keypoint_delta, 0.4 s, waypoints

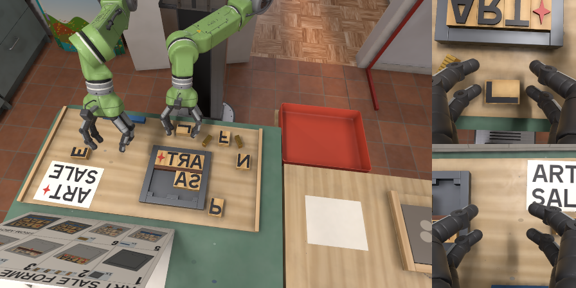R -274 618 328, -4 87 -50, -100 0 9, 60, tips 18 -38 146, 18 38 147, -18 38 147, -18 -38 146. L -91 704 424, -5 87 -50, -100 0 10, 60, tips 18 38 147, 18 -38 146, -18 -38 147, -18 38 147. Base. Camera 751, 2 88 47, 100 -3 0

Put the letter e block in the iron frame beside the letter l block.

R500500500504500499495500500t500500500i500500500m500501500r500500500 L500509500499499500499499500t500499500i500500500m500499500r500500500 B500500500
